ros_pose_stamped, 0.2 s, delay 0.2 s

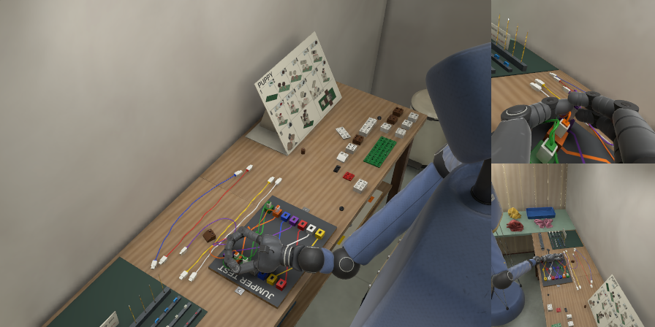R 696 -82 62, 89 43 -16, 46 -79 41, 0, tips 0 -11 159, 15 1 156, -15 14 161. Base. Camera -81 654 1445, 49 -52 -69, -73 -68 -1
pose: {position: {x: 0.6957, y: -0.0824, z: 0.0617}, orientation: {x: -0.690, y: -0.326, z: -0.647, w: 0.005}}
gripper: {position: 0.0000}
thumb: {thumb_x: 0.0000, thumb_y: -0.0107, thumb_z: 0.1594}
index: {index_x: 0.0152, index_y: 0.0012, index_z: 0.1556}
middle: {middle_x: -0.0152, middle_y: 0.0145, middle_z: 0.1614}
base: {forward: 0.0000, left: 0.0000, turn_left: 0.000}

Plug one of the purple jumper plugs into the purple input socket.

pose: {position: {x: 0.6957, y: -0.0826, z: 0.0578}, orientation: {x: -0.690, y: -0.325, z: -0.647, w: 0.005}}
thumb: {thumb_x: 0.0000, thumb_y: 0.0079, thumb_z: 0.1455}
index: {index_x: 0.0152, index_y: -0.0045, index_z: 0.1519}
middle: {middle_x: -0.0152, middle_y: -0.0077, middle_z: 0.1497}
